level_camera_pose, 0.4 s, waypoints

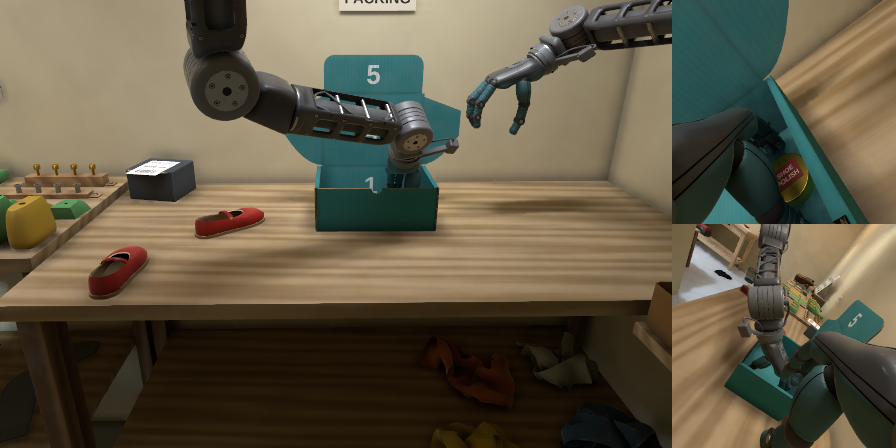R 321 193 1018, -18 98 -1, -98 -18 -3, 63, tips 15 8 124, 21 85 125, 4 85 125, -12 86 121. L 150 374 1023, 1 100 0, 0 0 -100, 87, tips 15 4 124, 21 -98 126, 4 -97 125, -12 -98 121. Base. Camera 397, 0 37 93, 100 0 0
R580548505482598499402482497063t500500500i500500500m500500500r500500500 L538594506501600500500500400087t500500500i500500500m500500500r500500500 B500500500

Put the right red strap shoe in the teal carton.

Rm500499500r499500501 L535566505500600501503501400087t500501499i501500500
